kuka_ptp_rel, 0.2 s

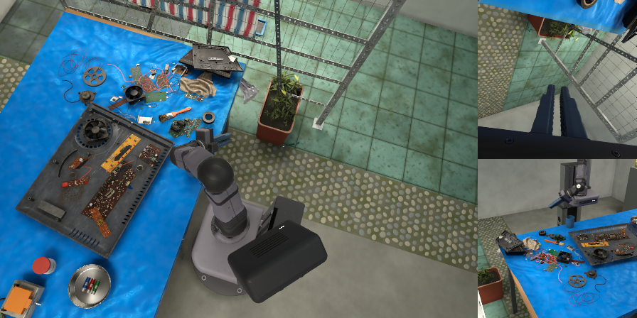R joints 33 9 140 111 -58 14, 170 -327 898, -42 -67 -61, 30 -74 61, 10. Torso joints 706. Camera 54 206 2151, 4 -35 -94, -95 -30 7

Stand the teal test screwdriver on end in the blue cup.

PTP_REL {A1 8.29, A2 2.20, A3 -0.52, A4 -7.00, A5 4.32, A6 11.47}
GRIP(15.1)
